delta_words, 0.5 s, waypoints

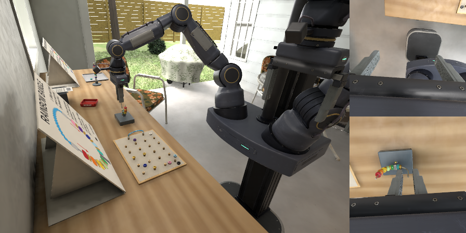R -238 363 840, 0 100 0, -53 0 85, 19. L 261 160 384, 0 100 0, -53 0 85, 110. Base. Camera 466, 2 47 88, 100 -5 0

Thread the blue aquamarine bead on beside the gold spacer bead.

R right 10 up 18 near 11 L tipaway 0 B500500500
